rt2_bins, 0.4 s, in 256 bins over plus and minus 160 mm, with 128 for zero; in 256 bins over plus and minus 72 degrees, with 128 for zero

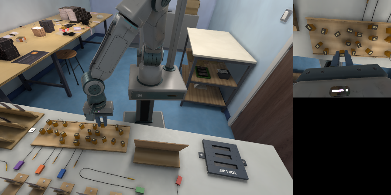R 390 -238 859, 0 0 -100, 4 -100 0, 16. Base. Camera 793 -91 1381, -74 8 -66, 6 100 6

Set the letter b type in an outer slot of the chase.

0 135 174 137 130 128 108 255 128 128 128
